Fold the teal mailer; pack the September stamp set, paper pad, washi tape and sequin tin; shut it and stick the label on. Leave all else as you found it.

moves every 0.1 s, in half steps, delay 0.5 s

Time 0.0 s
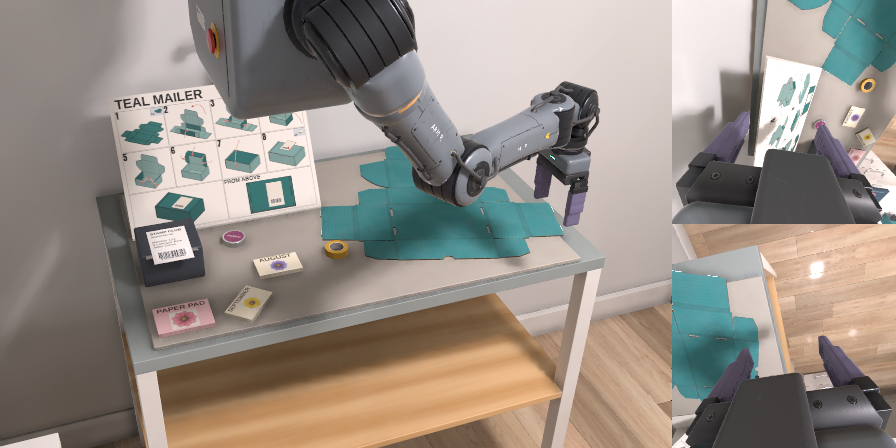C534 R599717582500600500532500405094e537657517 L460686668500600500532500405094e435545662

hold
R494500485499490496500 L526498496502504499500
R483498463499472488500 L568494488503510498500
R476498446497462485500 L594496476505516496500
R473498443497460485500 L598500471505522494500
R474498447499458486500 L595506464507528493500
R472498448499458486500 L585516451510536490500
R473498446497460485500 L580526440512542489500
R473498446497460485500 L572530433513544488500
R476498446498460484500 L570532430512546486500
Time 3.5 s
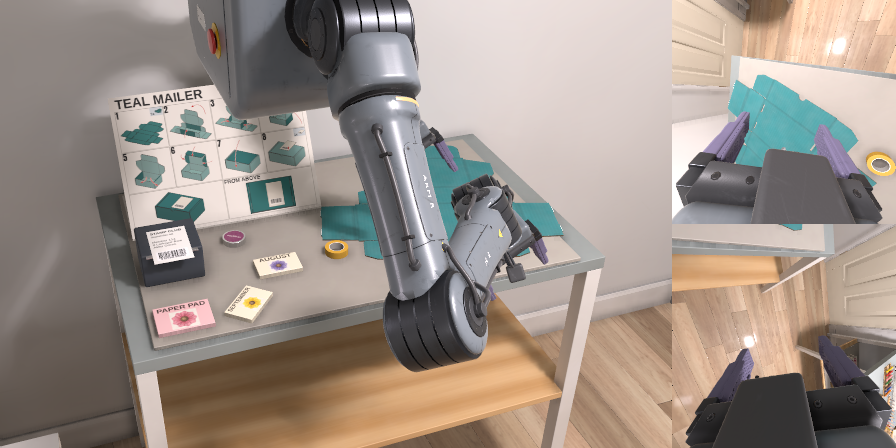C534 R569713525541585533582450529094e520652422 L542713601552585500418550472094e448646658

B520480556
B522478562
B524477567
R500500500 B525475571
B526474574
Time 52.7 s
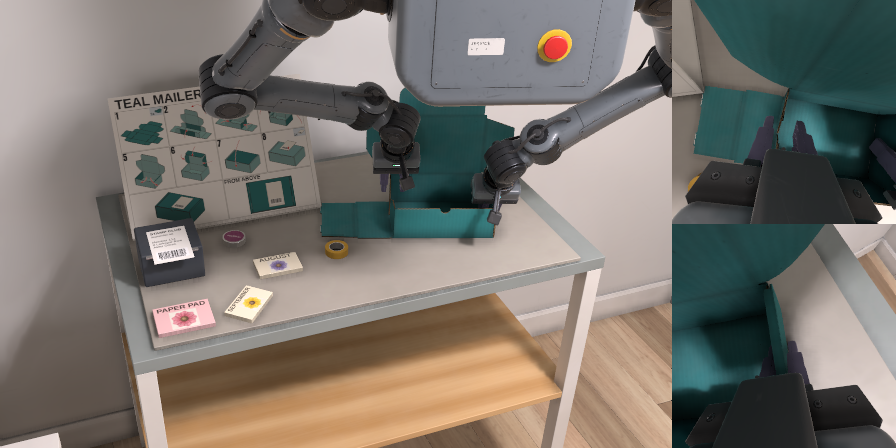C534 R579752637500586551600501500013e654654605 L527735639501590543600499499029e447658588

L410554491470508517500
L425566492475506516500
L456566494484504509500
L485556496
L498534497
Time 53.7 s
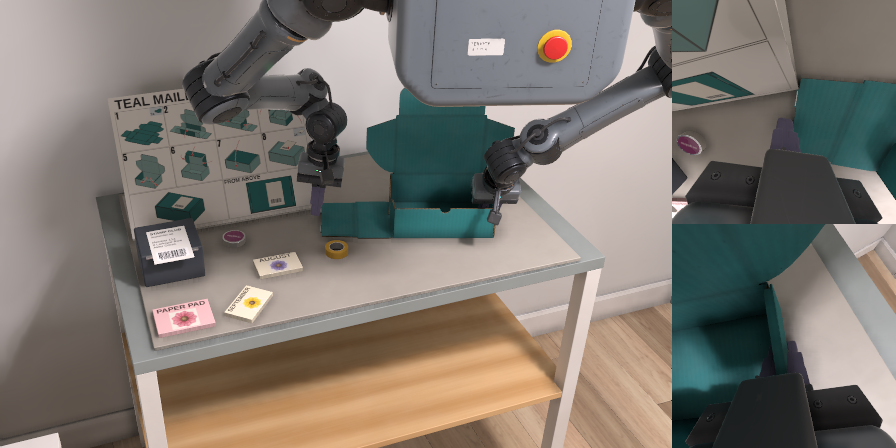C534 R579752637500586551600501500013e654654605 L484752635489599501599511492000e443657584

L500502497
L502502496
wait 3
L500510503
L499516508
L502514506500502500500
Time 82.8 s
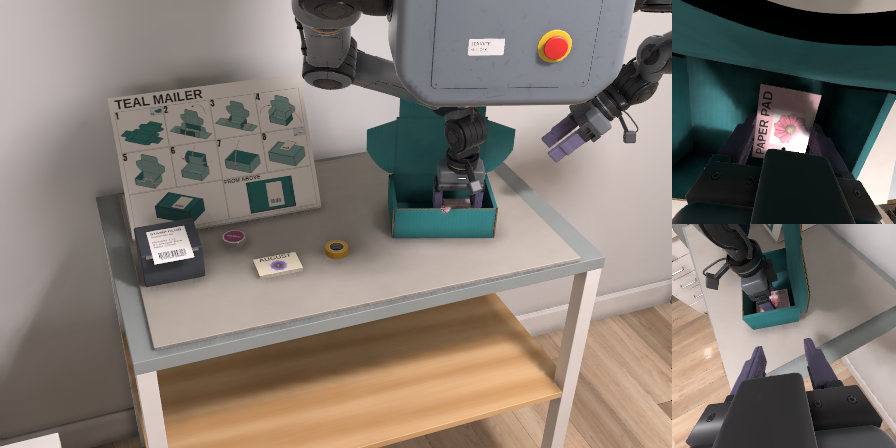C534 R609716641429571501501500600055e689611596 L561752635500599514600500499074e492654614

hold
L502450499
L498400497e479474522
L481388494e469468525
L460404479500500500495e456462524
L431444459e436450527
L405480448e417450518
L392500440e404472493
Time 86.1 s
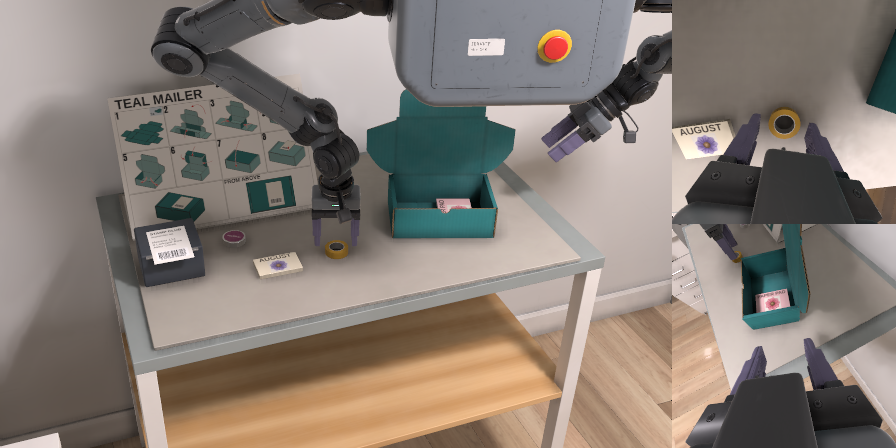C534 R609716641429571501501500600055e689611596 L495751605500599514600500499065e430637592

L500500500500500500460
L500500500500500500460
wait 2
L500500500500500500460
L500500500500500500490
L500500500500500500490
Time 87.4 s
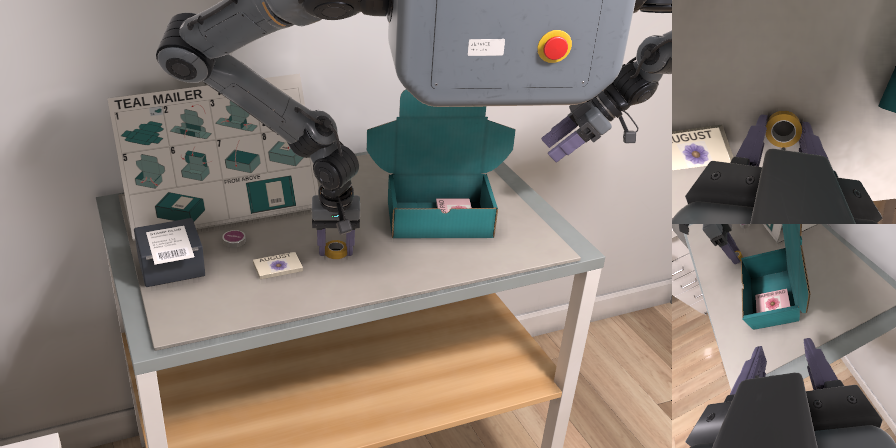C534 R609716641429571501501500600055e689611596 L495756604500599514600500498047e432639592

hold
hold
hold
L509450506e497480512
L522406516e501470529
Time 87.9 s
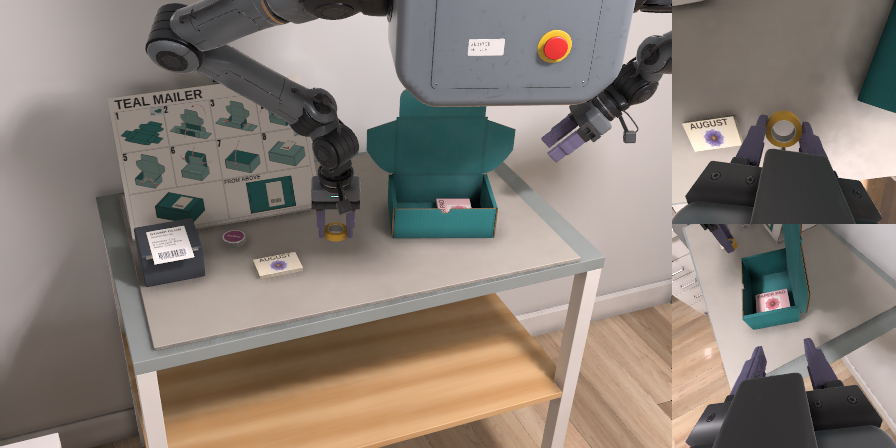C534 R609716641429571501501500600055e689611596 L495744604500599514600500498047e427634591

L547426545e536494560
L579470569e578520587
L598492580e600528593
L600498580e601524582
L598500580e601518568
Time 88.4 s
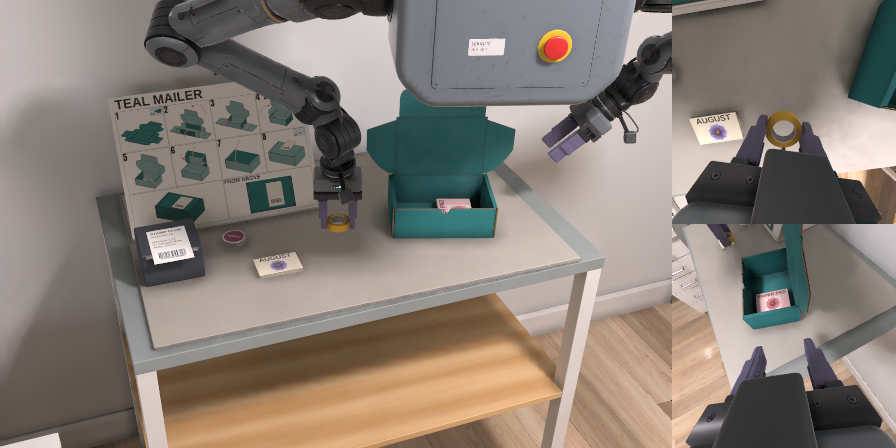C534 R609716641429571501501500600055e689611596 L497736605501599514600499498047e427632591

L598500580e601512558
L596506578e600510549
L589520571e595512535
L558562547e569526510
L526596518e543540488
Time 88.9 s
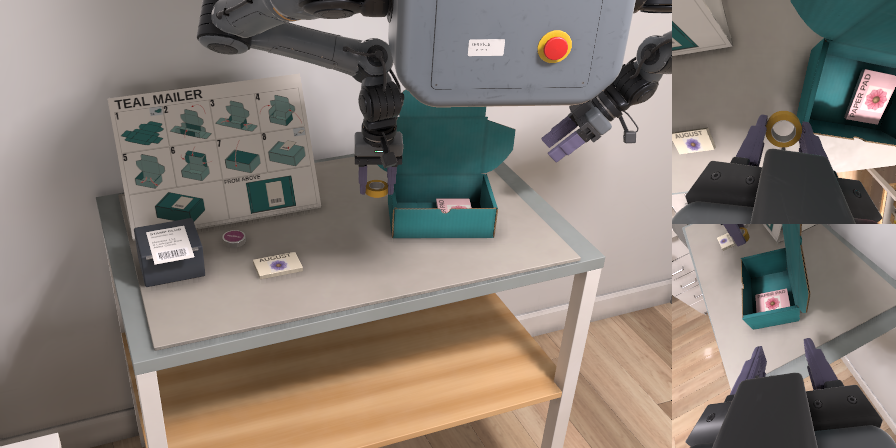C534 R609716641429571501501500600055e689611596 L519729624500599514600500498047e446635611

L503586500e520534483
L497554500
L498538501
L499536498
L499530498
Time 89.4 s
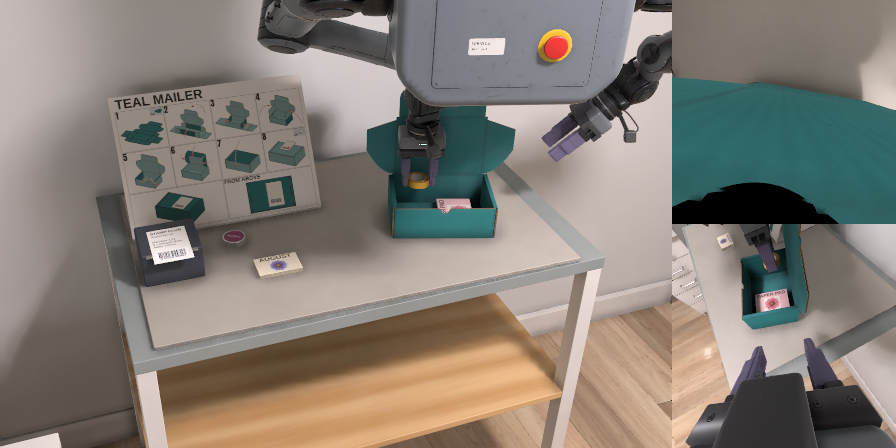C534 R609716641429571501501500600055e689611596 L541739641500599513600500499047e472640622

L497520500
L500510500
L500504500500500500511
L500500500
hold
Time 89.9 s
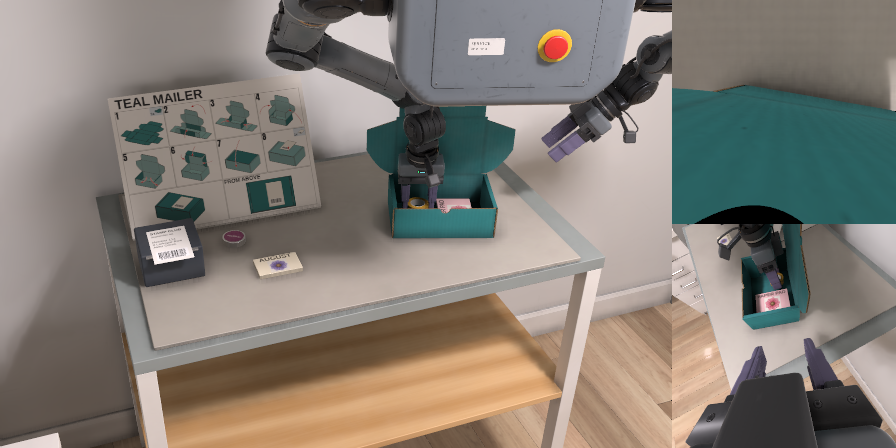C534 R609716641429571501501500600055e689611596 L541752641500599514600500498047e476646619

hold
hold
hold
hold
hold
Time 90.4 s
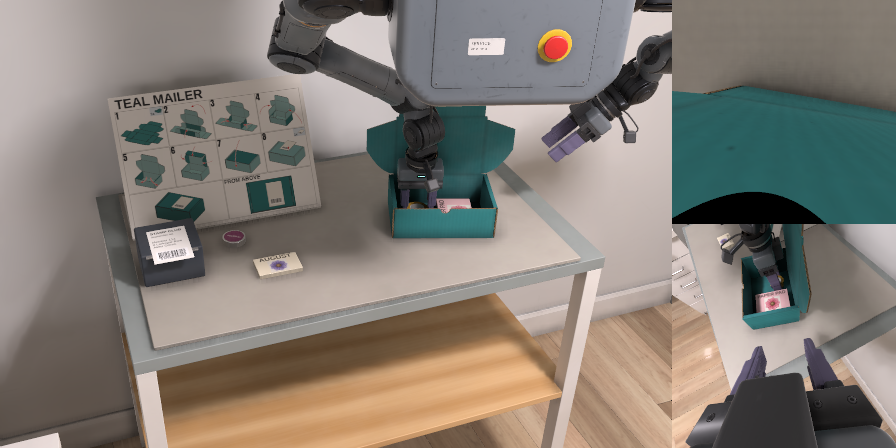C534 R609716641429571501501500600055e689611596 L541755641500599514600500498047e477647618

L500446500e485478513
L497394500e468458523
L483380500e458452521
L465394489e448454510
L430434474e423466489
L395474465e398476465
L379496459e386476449
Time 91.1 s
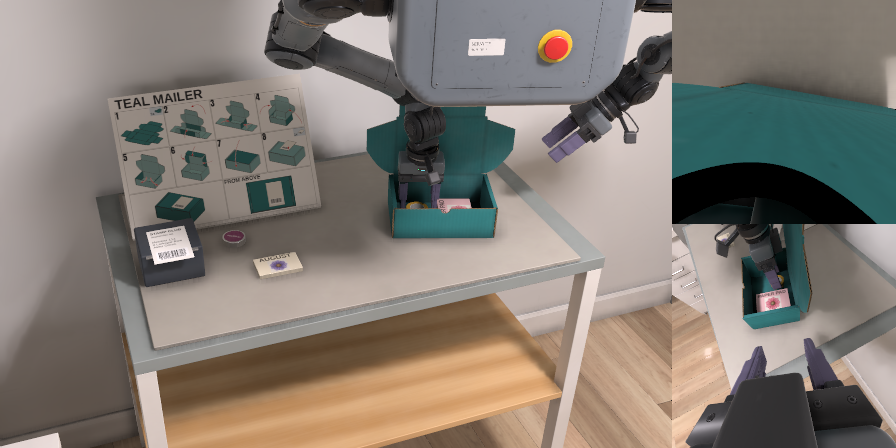C534 R609716641429571501501500600055e689611596 L541747641501599514600500498058e476646619

L380502461e388474438
L382502460e393470427
L381502458500500500508e399464418
L379502459e407460409
L380502461500500500506e416456405
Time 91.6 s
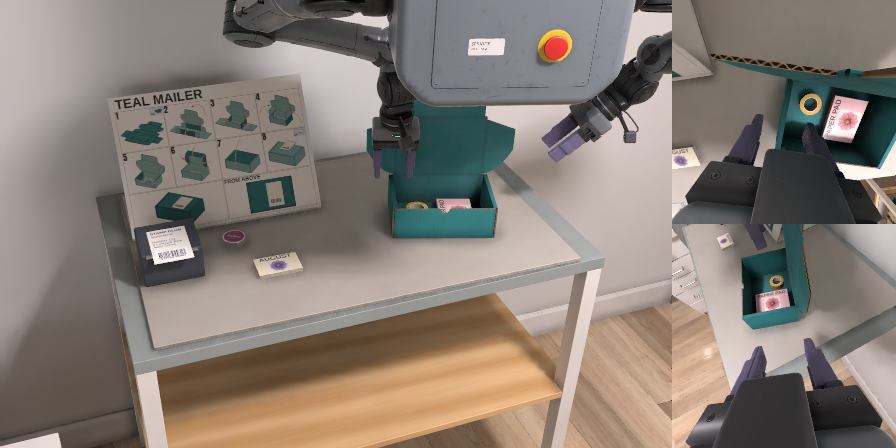C534 R609716641429571501501500600055e689611596 L523728635500599514600500498058e457635618

L382502460e428452401
L382502460500500500508e441450402
L382502460
L383502461
L382504460
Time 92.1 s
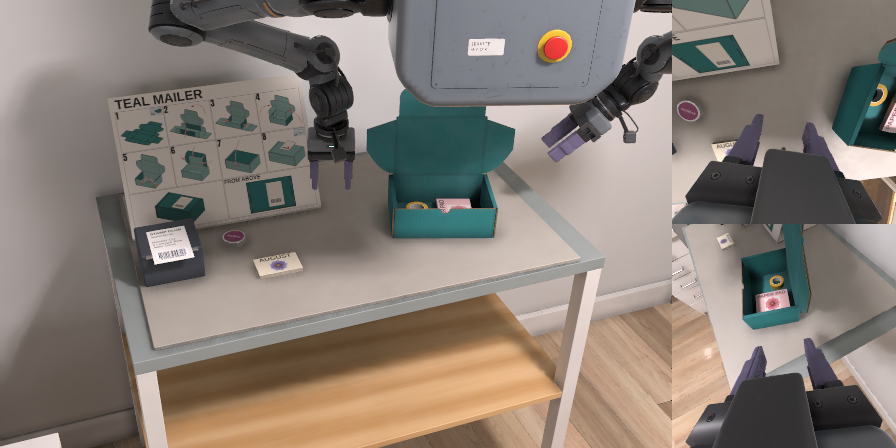C534 R609716641429571501501500600055e689611596 L493728626500599514600500498058e428626598

L388508465
L420524479
L460536492
L488526501
L496508501
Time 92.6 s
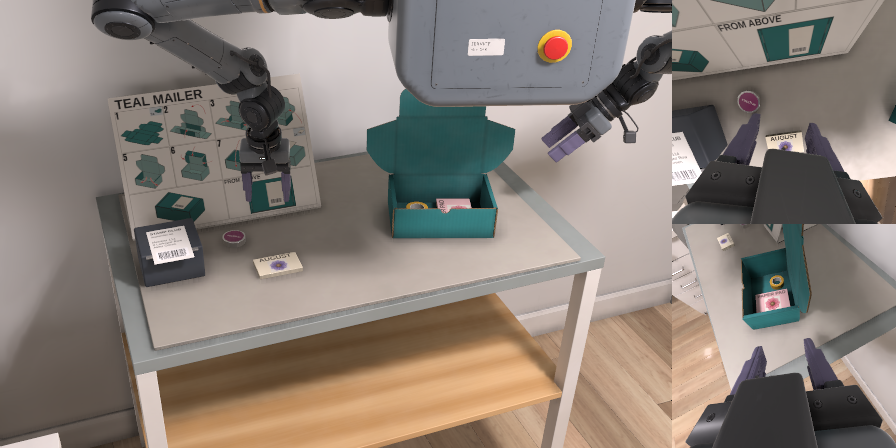C534 R609716641429571501501500600055e689611596 L457729614500599514600500498066e412612571

hold
L500500500
hold
hold
L497514520
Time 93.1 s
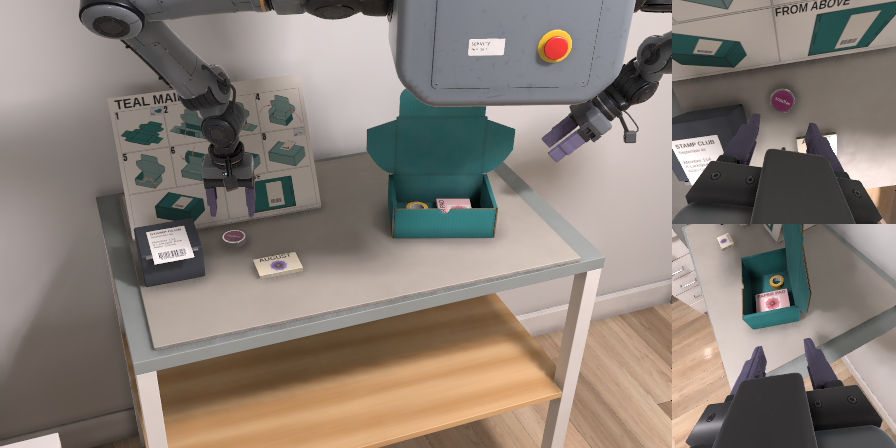C534 R609716641429571501501500600055e689611596 L442735610500599514600500498066e410608562

L494528536
L497544530
L498556511
L500562500
L500560500e516534533
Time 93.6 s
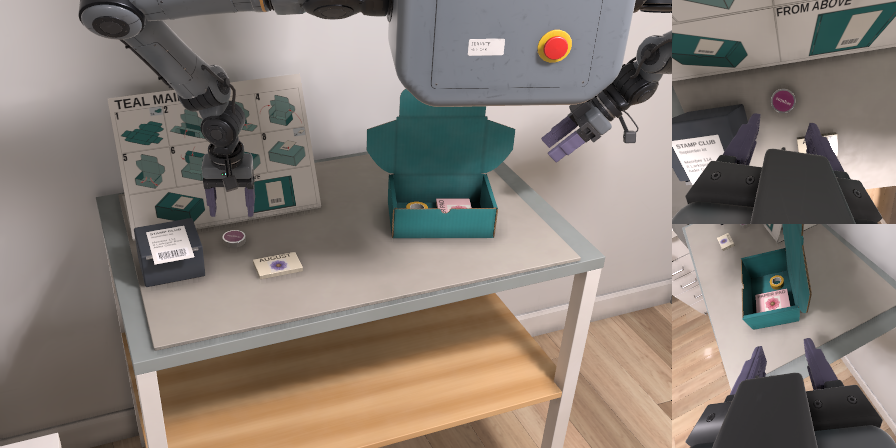C534 R609716641429571501501500600055e689611596 L442735610500599514600500498066e410608562

L502548499
L501532502500500500500
L499518498
hold
hold
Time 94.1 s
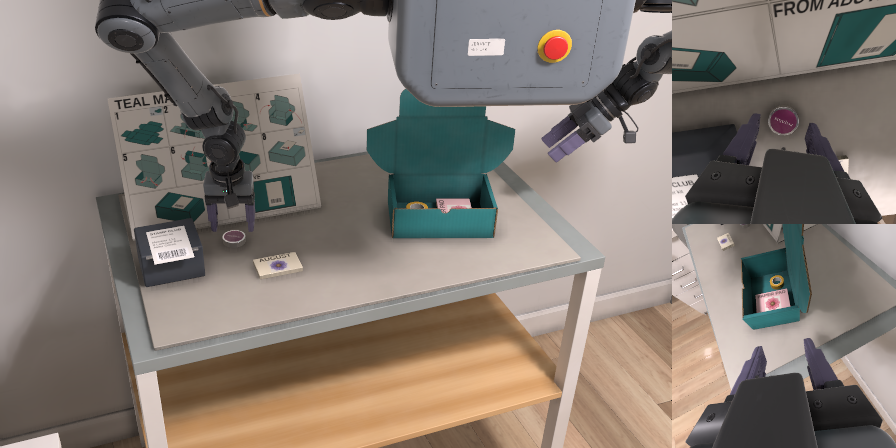C534 R609716641429571501501500600055e689611596 L441749615500599514600500498066e413617571

L500500500500500500460
L500500500500500500460
L500500500500500500460
hold
L500500500500500500460
L500500500500500500490
L500496500500500500490
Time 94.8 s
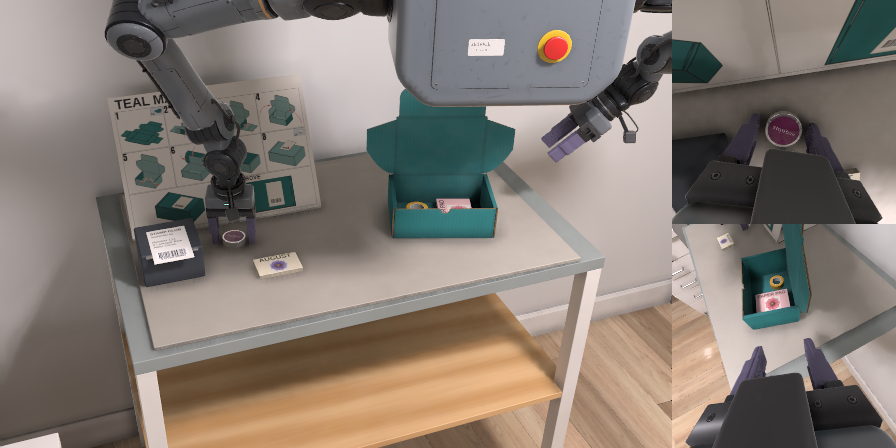C534 R609716641429571501501500600055e689611596 L441755615500599514600500498066e415622575

L500476500500500500490
L500454500
L499446498
L500450500
L501468502
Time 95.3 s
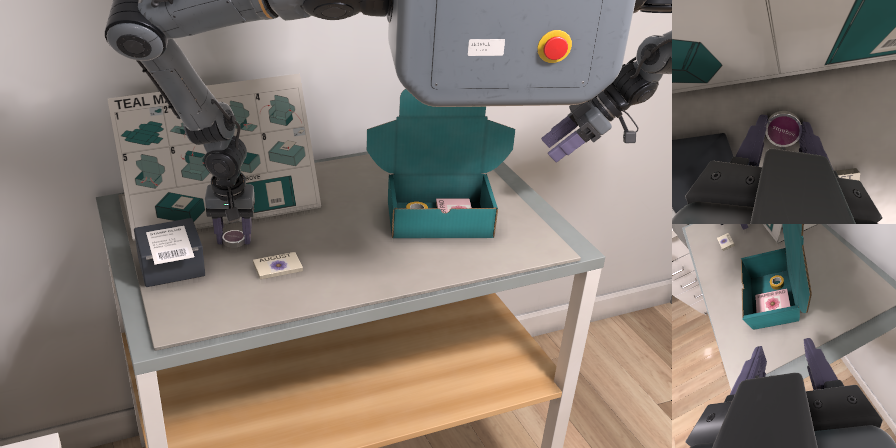C534 R609716641429571501501500600055e689611596 L441755615500599514600500498047e415622575

L500490500
hold
hold
L510450503
L525406504
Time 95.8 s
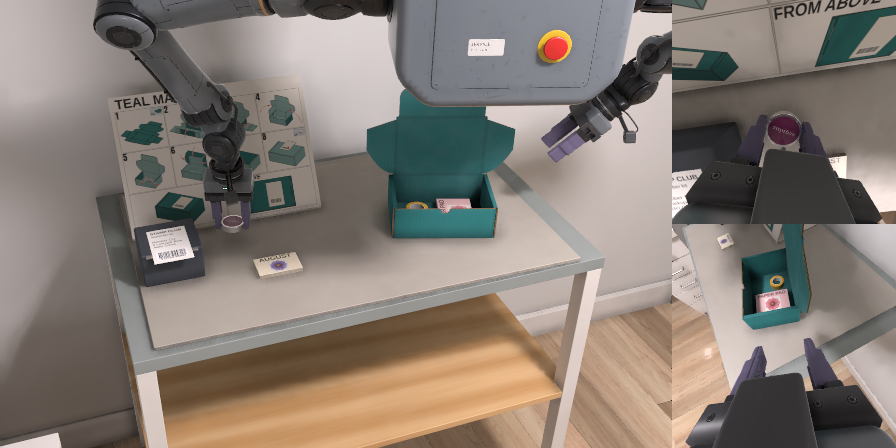C534 R609716641429571501501500600055e689611596 L441744615500599514600500498047e412615570

L563426509
L605470513
L627492519e523538572
L625498516e533542587
L623500517
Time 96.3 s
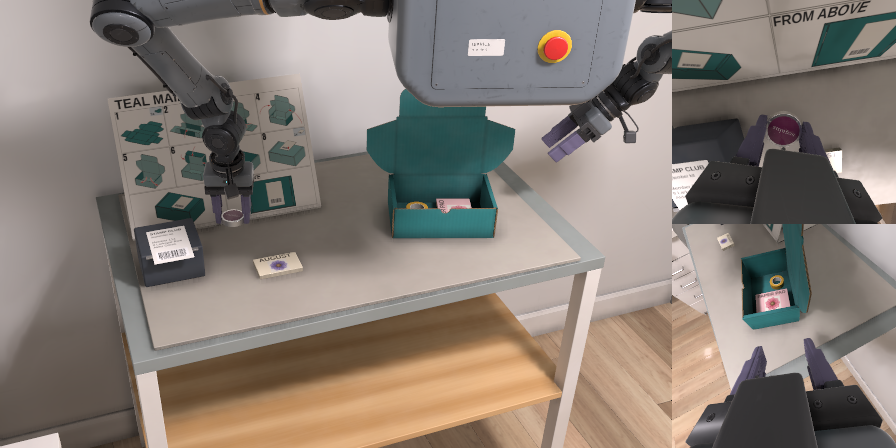C534 R609716641429571501501500600055e689611596 L443739615500599514600500498047e411612567

L625500516
L625500516
L625500516
L625500516e591548592
L623500517e603540588
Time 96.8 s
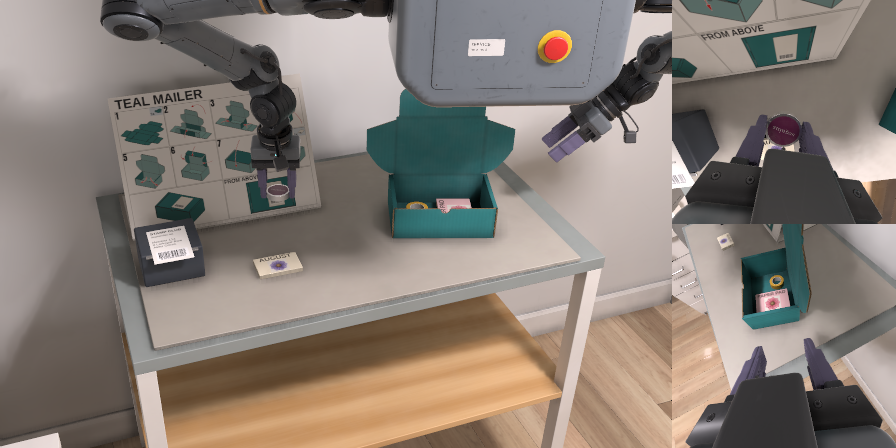C534 R609716641429571501501500600055e689611596 L469729619500599514600500498047e415616578

L623500517e610538576
L625500516e616536564
L622508515e618534553
L614522514e611532538
L575562508e577538508
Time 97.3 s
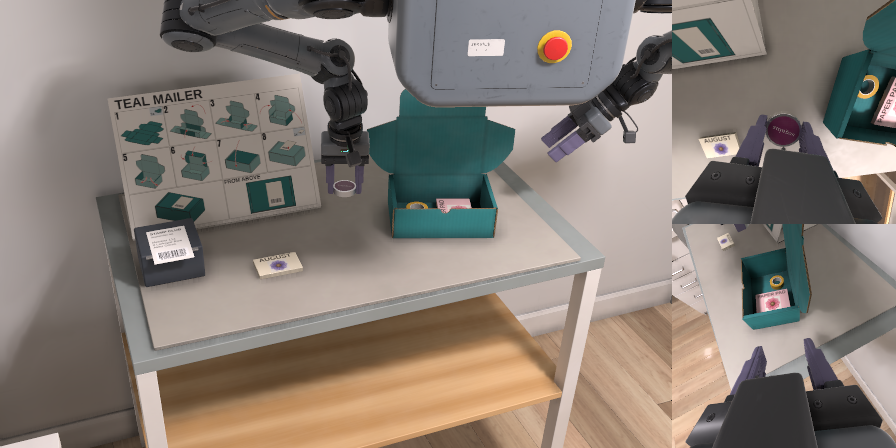C534 R609716641429571501501500600055e689611596 L503729623500599514600500498047e435631603

L531596502e538542485
L504584499e513532481
L498552501e503518488
L497538502e503512490
L497536500e504512492
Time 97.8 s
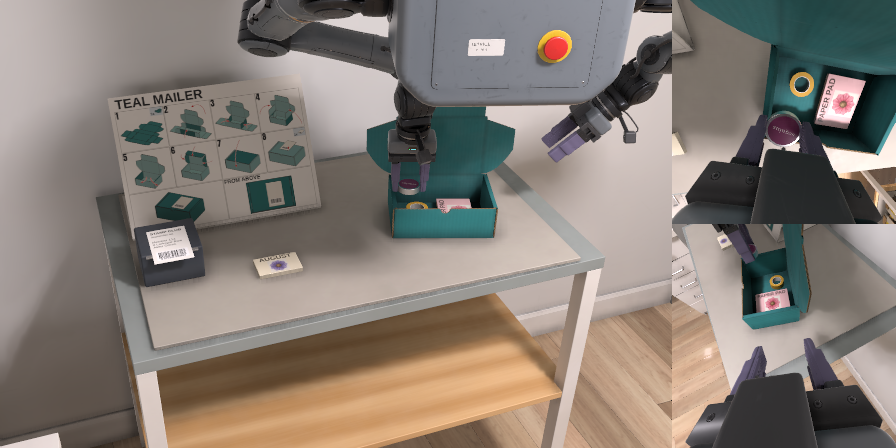C534 R609716641429571501501500600055e689611596 L537731627500599514600500498047e466641619

L499530498
L498520501
L498510501
L499502498500500500512
L500500500
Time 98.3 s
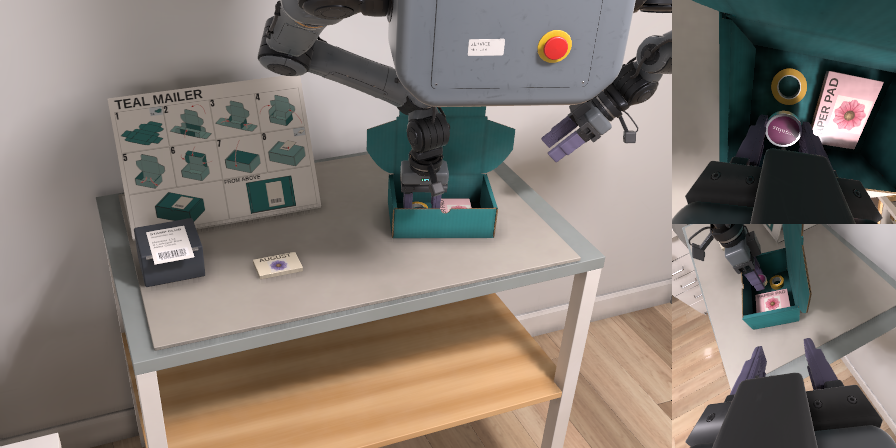C534 R609716641429571501501500600055e689611596 L541750628500599514600500499047e473648616

hold
hold
hold
hold
R491502519498500514500 L500502500
